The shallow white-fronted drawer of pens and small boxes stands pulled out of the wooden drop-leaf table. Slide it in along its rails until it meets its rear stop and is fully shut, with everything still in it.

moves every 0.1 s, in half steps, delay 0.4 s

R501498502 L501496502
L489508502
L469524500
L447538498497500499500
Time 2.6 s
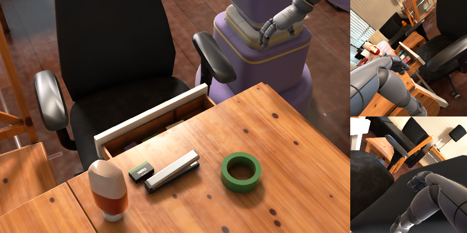C549 R479747616500600500410500456083t517489604i526592607m507592607e509756680 L579740537500600500590499545083t517511604i526408607m507408607e658735570

L429548495
L417552495494500499500
L407552494492498495500
L407544494491498496500
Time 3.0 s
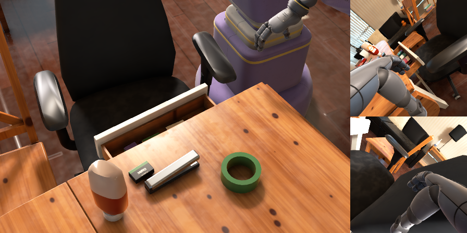C549 R479747616500600500410500456083t517489604i526592607m507592607e509756680 L575744536501600501590499545083t517511604i526408607m507408607e657735569

L416536494491498496500
L426528494491498496500
L446518496491500496500
L463508497492500498500e457440454
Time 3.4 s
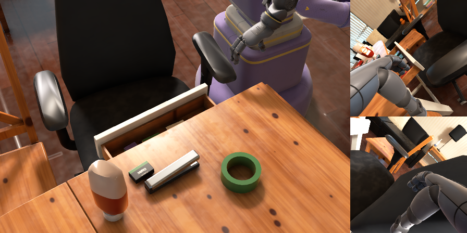C549 R479747616500600500410500456083t517489604i526592607m507592607e509756680 L554757534504600496589499545083t517511604i526408607m507408607e646729551

L470506497
L474506495496498498500e461468472
L474506495494498499500e463510486
L472506496494498499500
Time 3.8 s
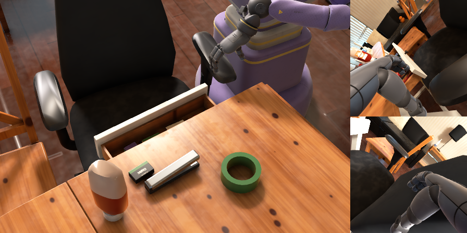C549 R479747616500600500410500456083t517489604i526592607m507592607e509756680 L542762533507599490589498545083t517511604i526408607m507408607e636721540

L469508500495500496500
L467506500493500497500
L447510495490500495500
L425514490486498492500
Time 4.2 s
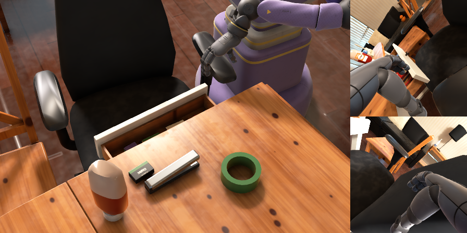C549 R479748616500600500410500456083t517489604i526592607m507592607e509756680 L535764532508599487589499546083t517511604i526408607m507408607e628714534

L405516488482498490500
L396514485476498489500
L392514482474498488500
L390514479470496486500
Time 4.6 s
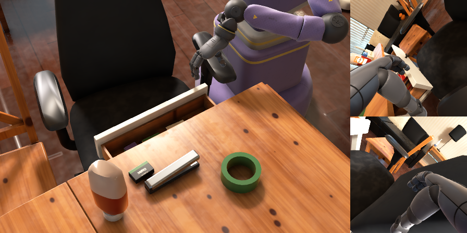C549 R479747616499600500410500456083t517489604i526592607m507592607e509756679 L525767530512598481588498547083t517511604i526408607m507408607e618729536

L396516473469496484500
L399518466466496483500
L414524460466496483500
L431530458466498483500
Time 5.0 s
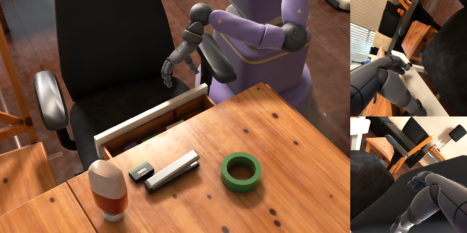C549 R479747616500600500410500456083t517489604i526592607m507592607e509756679 L503771526521591466587498549083t517511604i526408607m507408607e591742541

L451536455469498484500
L470542452473496486500
L486548452475498490500
L502542461480498491500
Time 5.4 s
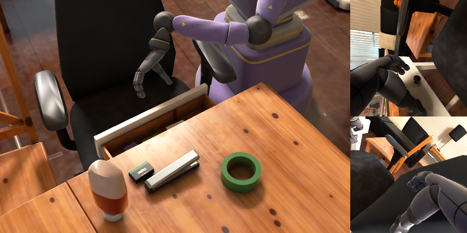C549 R479747616500600500410500456083t517489604i526592607m507592607e509756679 L483776518534577446586498552083t517511604i526408607m507408607e566742549

L509532473490500495500
L508514486494500499500
L505504497
hold
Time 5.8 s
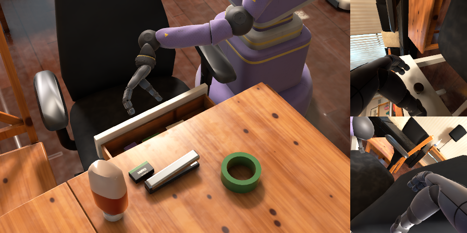C549 R479747616500600500410500456083t517489604i526592607m507592607e509756679 L477785508542560432585500553083t517511604i526408607m507408607e552739558

hold
hold
hold
L504494502
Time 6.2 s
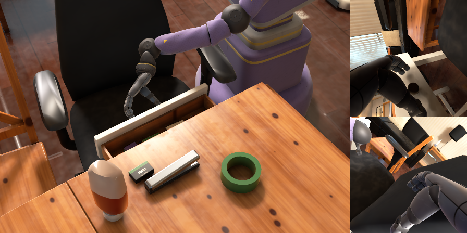C549 R479747616500600500410500456083t517489604i526592607m507592607e509756679 L477789506544557430585500553083t517511604i526408607m507408607e549739560

L505494504
L505494504
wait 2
L509496492
L516496481
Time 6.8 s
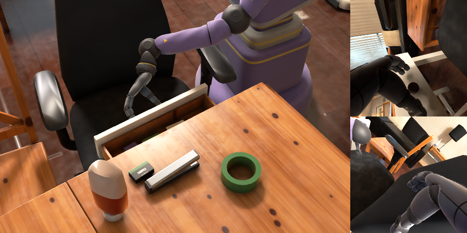C549 R479747616500600500410500456083t517489604i526592607m507592607e509756679 L478788506544557430585500553083t517511604i526408607m507408607e550739560

L524496471
L529496463e513490480
L540496447
L549496434
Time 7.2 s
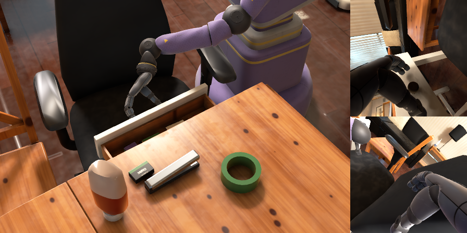C549 R479747616500600500410500456083t517489604i526592607m507592607e509756679 L478788505544557430585500553083t517511604i526408607m507408607e551739559

R501498502 L549496432
L549496432
L549496434
L549496434
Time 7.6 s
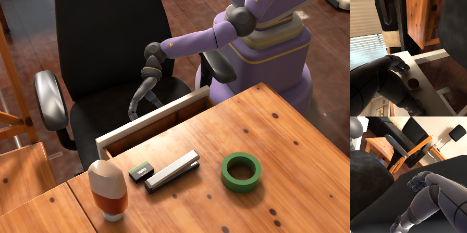C549 R479747616500600500410500457083t517489604i526592607m507592607e509755680 L482788499542558430586500551083t517511604i526408606m507408606e555738555

R503496501 L546496438m500499500
L543496445
L539496452
L534496460
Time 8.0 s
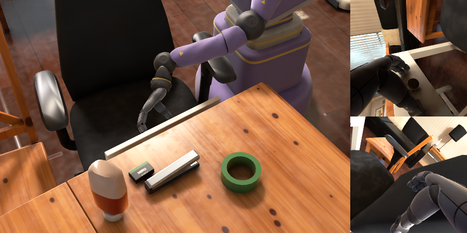C549 R478747616500600500410500456083t517489604i526592607m507592607e509756680 L490788487541558429586501551083t517511604i526408606m507408606e561738550

L530496465
L526496470
L523494476
L521494480
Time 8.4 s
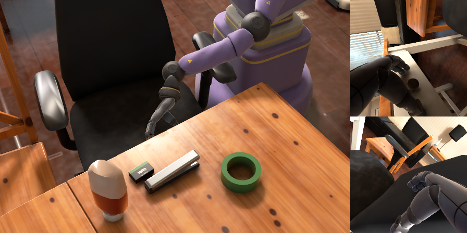C549 R479747616500600500410500456083t517489604i526592607m507592607e509756680 L496788477541557429586501551083t517511604i526408606m507408606e564737547

L522494479
R502498499
Lm500498500
hold
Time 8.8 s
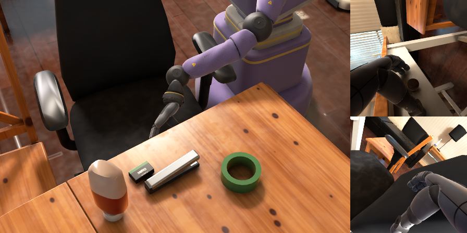C549 R479747616500600500410500456083t517489604i526592607m507592607e509756680 L498788474541558429586501550083t517511604i526408606m507408606e565736546

L518496484
L507496503
L489494528
L465486562m500499501
L446474588
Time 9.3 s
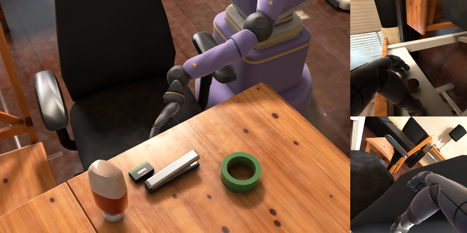C549 R479747616500600500410500456083t517489604i526592607m507592607e509755680 L498788474540558429587501549083t517511604i526409606m507409606e565736546

L448468587m500501500
L457466574e467494518
L467468556e472490512
L478474537
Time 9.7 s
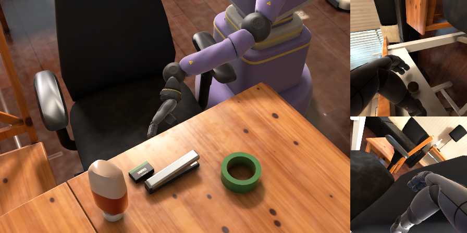C549 R479747615500600500410500456083t517489604i526592607m507592607e509755679 L495788479543557430585501553083t517511604i526407606m507407606e563737548

L489486521
L498492508
hold
hold
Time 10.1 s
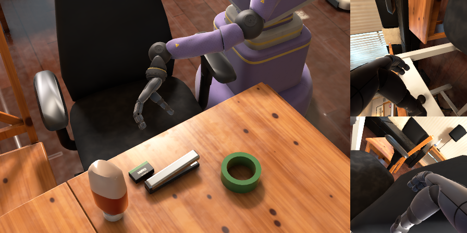C549 R479747616500600500410500457083t517489604i526592607m507592607e509755680 L485781495543557430585501553083t517511604i526408607m507408607e558737551

hold
hold
hold
hold
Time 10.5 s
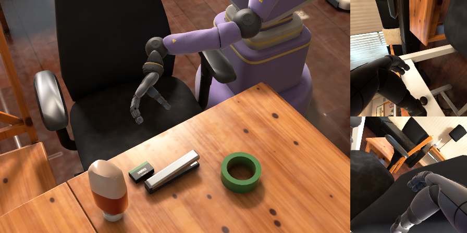C549 R479747616500600500410500456083t517489604i526592607m507592607e509756680 L484780497543557430585501553083t517511604i526408607m507408607e557736551

hold
hold
hold
hold
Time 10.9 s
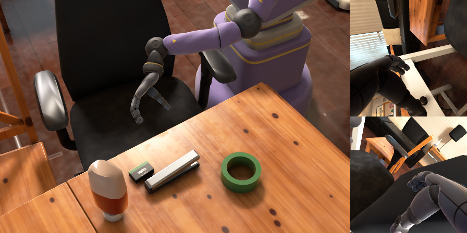C549 R479747616500600500410500456083t517489604i526592607m507592607e509756680 L484780497543557430585501553083t517511604i526408607m507408607e557736551

hold
hold
hold
hold
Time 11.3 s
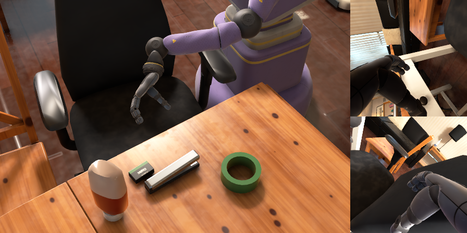C549 R479747616500600500410500456083t517489604i526592607m507592607e509756680 L484780497543557430585501553083t517511604i526408607m507408607e557736551

done
